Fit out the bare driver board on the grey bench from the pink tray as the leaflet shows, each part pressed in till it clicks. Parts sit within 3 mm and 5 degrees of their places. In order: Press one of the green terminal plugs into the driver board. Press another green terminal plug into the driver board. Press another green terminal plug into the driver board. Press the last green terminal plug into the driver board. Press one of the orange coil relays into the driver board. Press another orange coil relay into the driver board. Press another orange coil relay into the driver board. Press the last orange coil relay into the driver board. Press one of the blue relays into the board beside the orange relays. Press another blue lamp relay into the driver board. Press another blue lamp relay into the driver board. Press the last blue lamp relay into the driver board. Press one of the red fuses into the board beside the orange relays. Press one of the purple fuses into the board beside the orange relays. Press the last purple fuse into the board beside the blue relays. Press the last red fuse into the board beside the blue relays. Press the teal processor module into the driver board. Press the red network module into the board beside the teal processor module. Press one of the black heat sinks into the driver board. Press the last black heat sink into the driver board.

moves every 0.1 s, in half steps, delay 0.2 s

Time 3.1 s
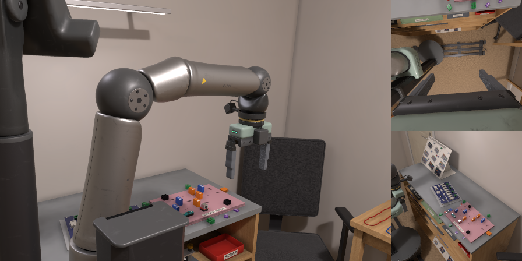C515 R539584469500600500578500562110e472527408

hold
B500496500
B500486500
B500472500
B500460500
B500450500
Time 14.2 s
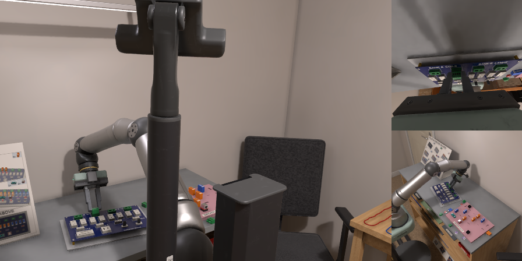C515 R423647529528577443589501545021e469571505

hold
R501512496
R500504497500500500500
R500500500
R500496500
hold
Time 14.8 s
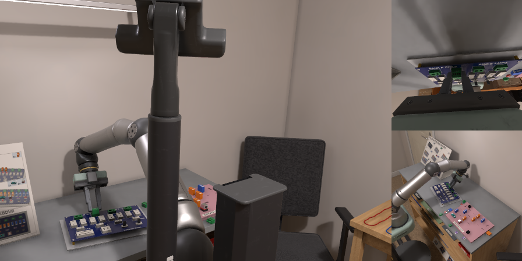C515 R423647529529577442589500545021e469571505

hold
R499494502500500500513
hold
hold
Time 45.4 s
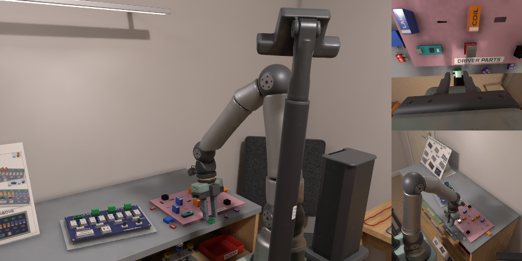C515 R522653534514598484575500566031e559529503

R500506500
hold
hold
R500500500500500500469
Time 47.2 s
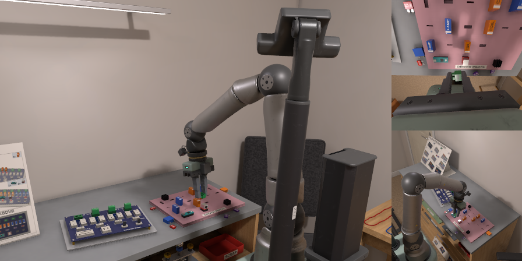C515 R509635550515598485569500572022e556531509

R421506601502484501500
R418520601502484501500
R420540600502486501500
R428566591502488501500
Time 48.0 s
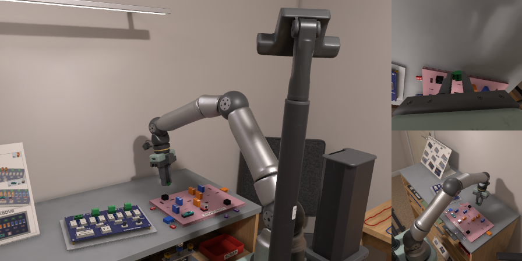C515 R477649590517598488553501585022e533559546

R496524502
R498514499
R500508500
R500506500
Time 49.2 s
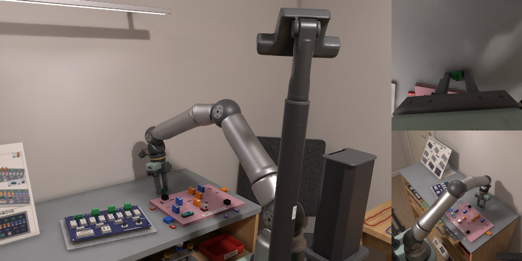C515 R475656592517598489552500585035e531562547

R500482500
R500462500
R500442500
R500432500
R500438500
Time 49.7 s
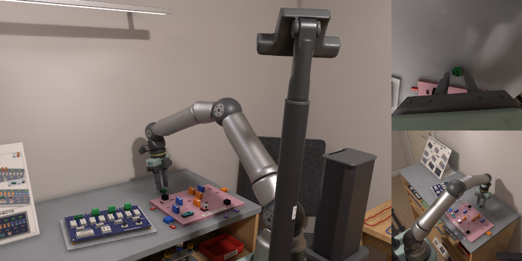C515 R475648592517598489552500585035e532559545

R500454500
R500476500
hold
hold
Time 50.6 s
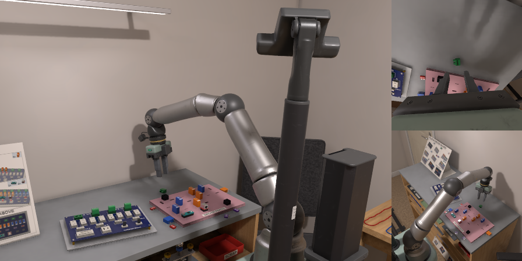C515 R474637591517598489552501585035e530556541

B500554500
B501557499
B500555499
B500548500
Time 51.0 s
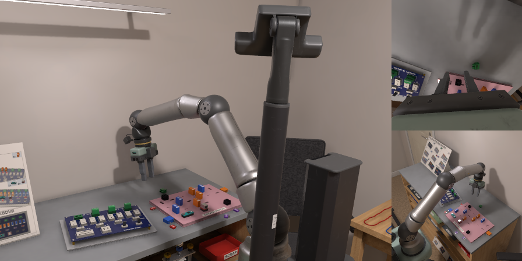C515 R456638577517598489552500585035e512556526

B500537500
B500523500
B500509500
hold
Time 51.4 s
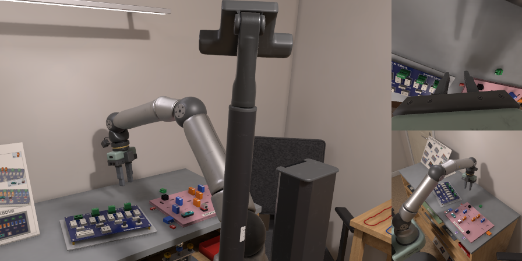C515 R441638565517598489552500585035e498556516

hold
hold
hold
hold
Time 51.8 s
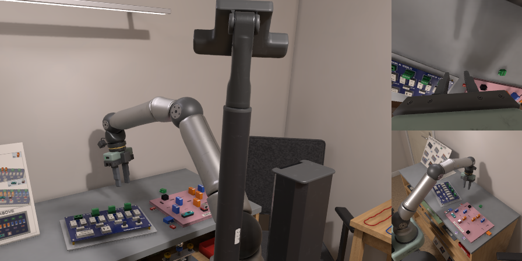C515 R440638565517598489552500585035e498556516

hold
R502500501502498501500
R508500506504490505500
R516500512506480512500
R528500523509466522500
R537500531511454531500
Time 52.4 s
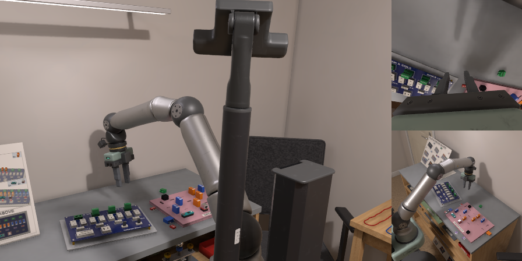C515 R441638566515599492547500588035e501554515

R542498534511448536500
R542498534507444538495
R543500535501444538500
R543500535498444539500
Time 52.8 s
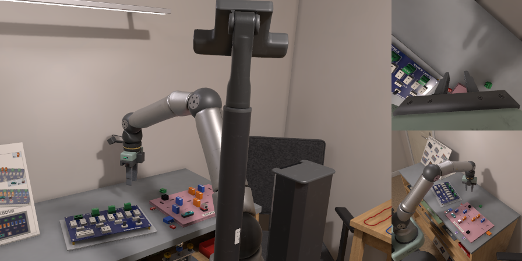C515 R450638572492600501513500599032e518547514

R543500535494444538500
R543500535489444537500
R542500537485444536500
R543500535481444536500
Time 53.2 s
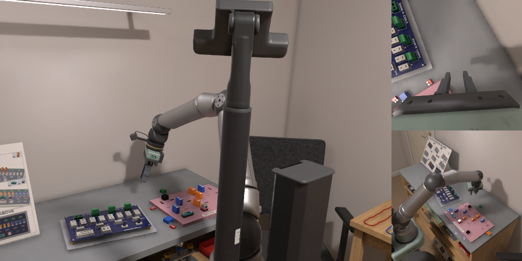C515 R459637580465593488470501595030e538554524

R543502535477444533500
R542504534475446529500
R535510529476450525500
R529522525478458519500
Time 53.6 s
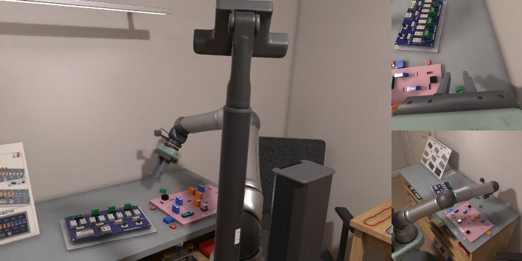C515 R470637588454578458433500574030e545577541

R519540514483472510500
R508550506490484503500
R502540501
R498526499
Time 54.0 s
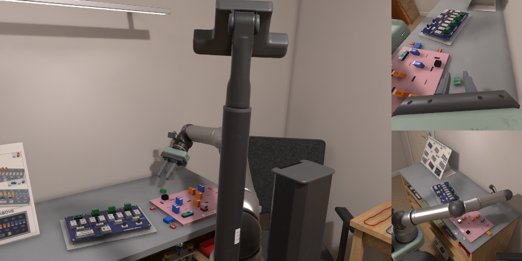C515 R475643593459565436416499554030e536597549

R500512497
R500504500
hold
hold
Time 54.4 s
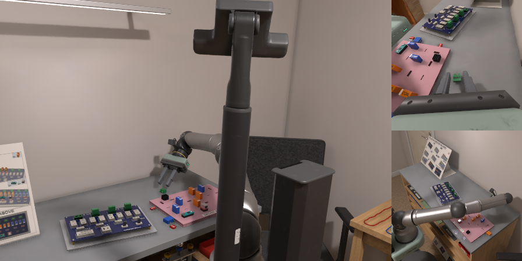C515 R476648593460564435415500552030e536599549

hold
R500510500
R501520498
R503522500
R502520501499500502500
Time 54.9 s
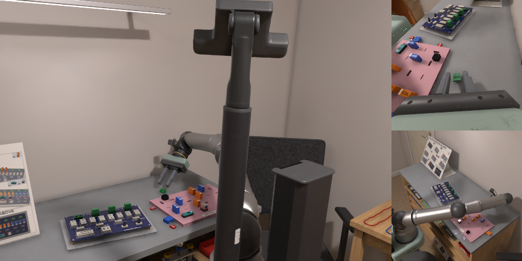C515 R475650593460565435415500552030e536599550

R499516502
R497510500
R500506500
hold
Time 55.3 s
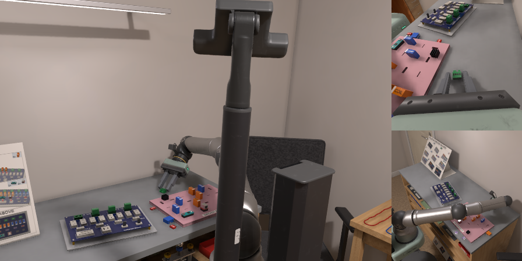C515 R476654593460564434415500552030e536602550

hold
R500500500500500500470
hold
hold
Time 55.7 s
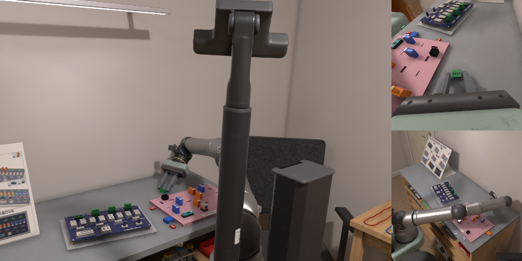C515 R476654593460564434415500552030e536602550

hold
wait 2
R498486499
R497472498501502498500
R490452490506510495500
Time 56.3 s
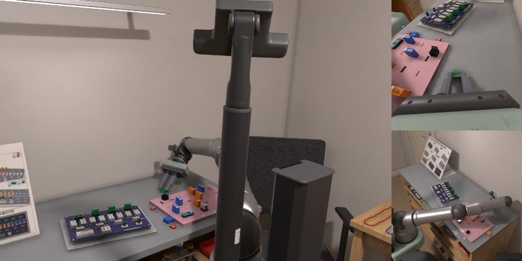C515 R476653593460564434415500552021e536601550

R480434477512518491500e544410468
R465418461520532483500e554372445
R453414449527544478500e539342419
R447416440528550473500e506338399
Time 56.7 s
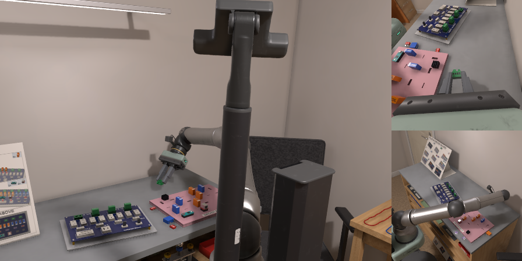C515 R471639588456573447423501564021e544582543

R444422438524554468500e476354389
R444436438522554464500e449380389
R444450438519554462500
R443470439515554461500
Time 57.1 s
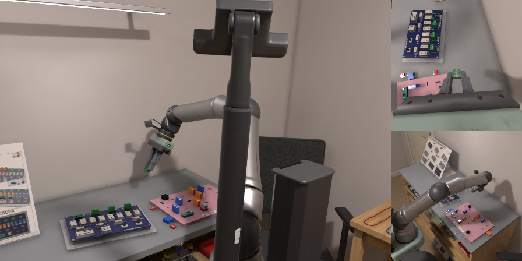C515 R459623574462590480455500589021e539550520

R443488439510552460500
R442498441506554459500
R443500439501554458500
R443500439497554458500
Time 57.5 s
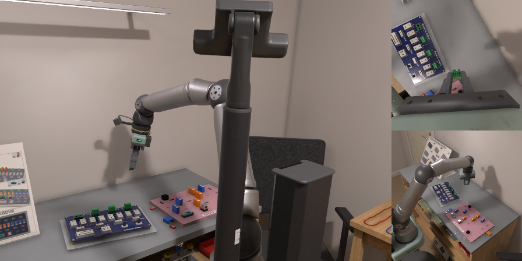C515 R446619561488599499495501600021e521541505

R443500439493554460500
R443500439487554460500
R444500438485554461500
R444504438481552463500
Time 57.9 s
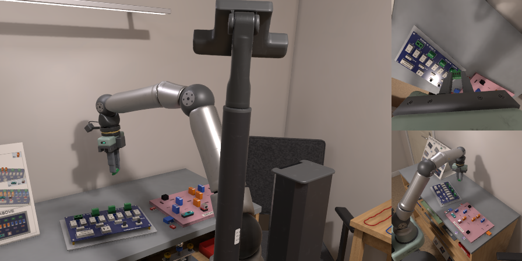C515 R433618547518598492536501593021e500548506

R444508438475552466500
R443524439471554468500
R445544441469554471500
R450564447470548477500
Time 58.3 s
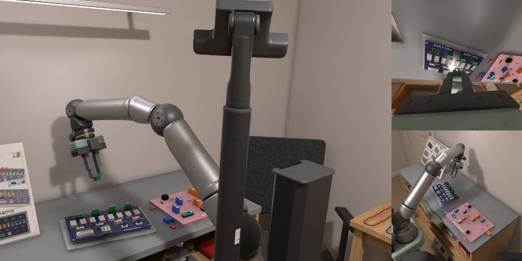C515 R420621533535587465571500571021e479566510

R460580457473540482500
R473582472482526491500
R485570486490514497500
R495544496
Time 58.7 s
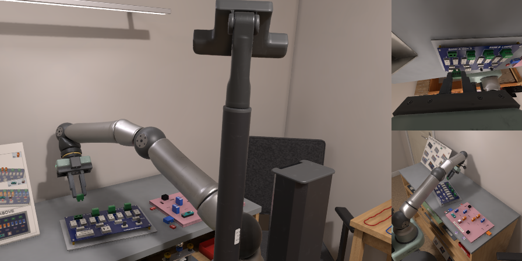C515 R411637523533573440588500547021e471583515

R498522499500502500500
R500508500
R500504500
R500502500
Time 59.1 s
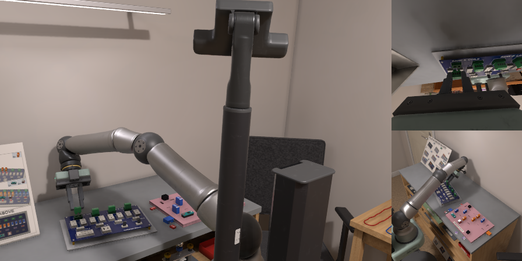C515 R410643523531572438589500545021e470585516

hold
R500502500
hold
hold
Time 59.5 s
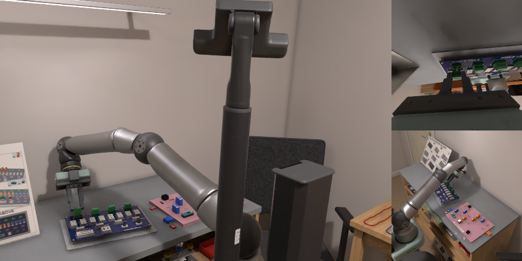C515 R410644523531572438589500545021e470585516

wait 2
R500498500523500512500e532440491
R503496500545502524500
R504494501534500518500
R500504503511500506500
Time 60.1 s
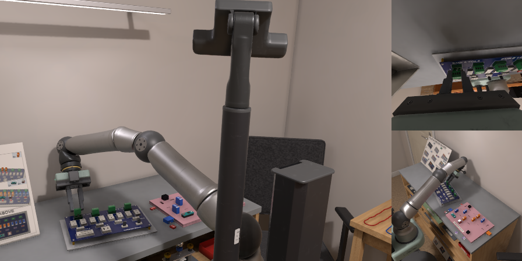C515 R410644523526581447589500545021e476573514

hold
hold
hold
hold
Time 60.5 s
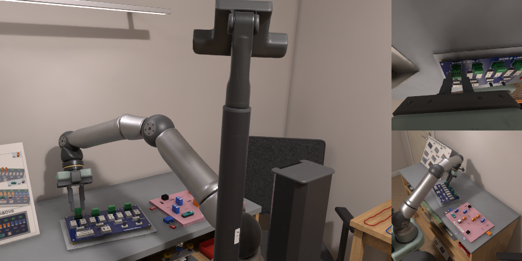C515 R411644523522587455590500544021e478570512

R500500500
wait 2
R498496499476500489500
R500494497456500479500
R500504500468498483500
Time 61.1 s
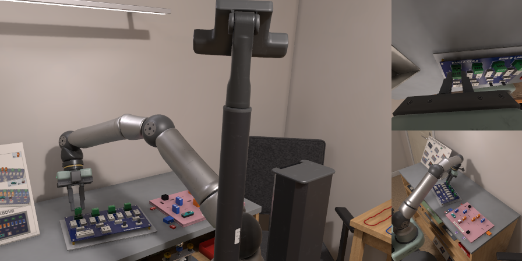C515 R411643523523585453590501544021e476574514

R502504497488498493500
R501504498
hold
hold
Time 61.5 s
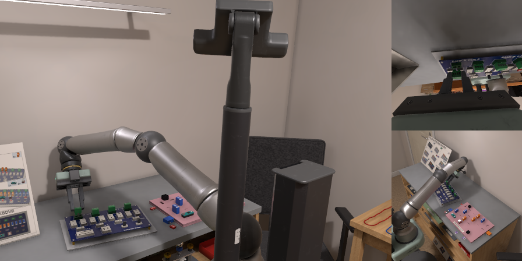C515 R411644522531572438589501545021e471585517

hold
hold
R500502500
hold
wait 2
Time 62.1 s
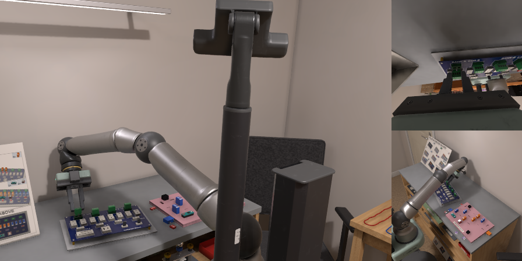C515 R411644522531572438589501545021e471585517

R499502502506502502500
R500504503514502505500
R502504501
R501506498
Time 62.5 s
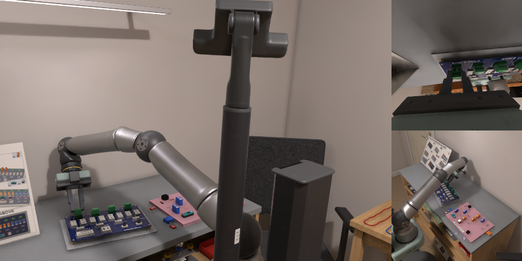C515 R411645523529576441590500544021e472582516

R500514497
R502516497
R501518496
R502522494
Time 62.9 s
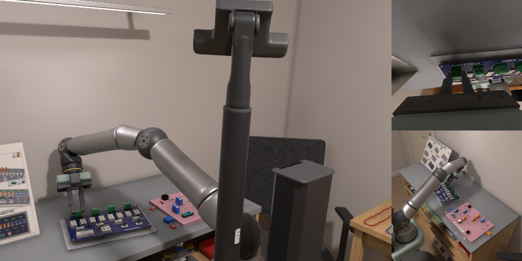C515 R411646523528576442590500544021e473581516

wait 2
R502512497
R501504498
R500498500
R499494502
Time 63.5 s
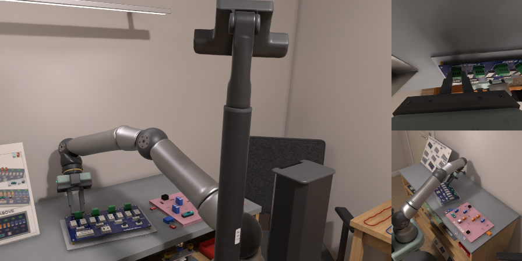C515 R411647523528576442590500544021e473582516

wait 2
R499494502500500500513
hold
R500496500
hold
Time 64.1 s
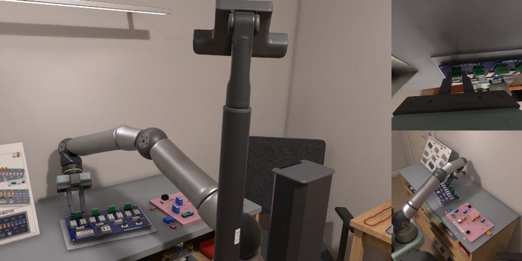C515 R411646523528577442590500544034e473581516

R500498500
R500484500
R504470501
R522464507502498501500
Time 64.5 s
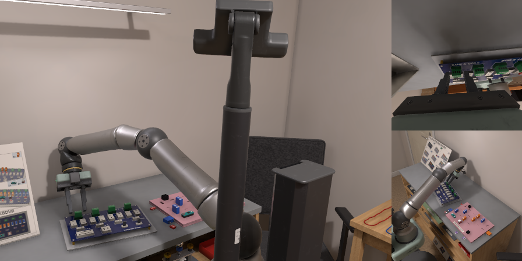C515 R411644523528576442590500544034e473581516

R542468517505496504500
R572480527509496504500
R598492536511494506500
R613498543511494506500
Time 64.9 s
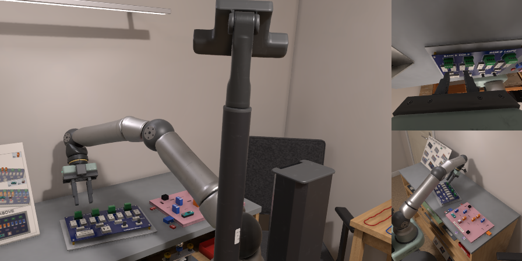C515 R420638526528579446589500546034e481570516

R617500544512494507487
R617500544514492505500
R617498544514492505500e579446485
R617500544512492507500
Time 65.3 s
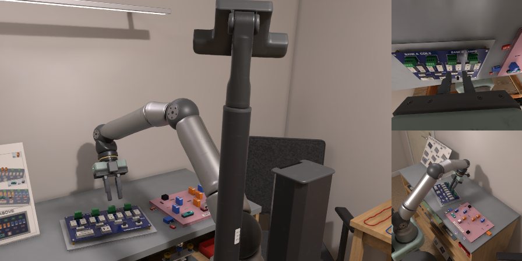C515 R446638536526585455586500551021e499554513

R617500544512492507500
R616500542512492507500
R616498542511494508500
R617498544511494508500
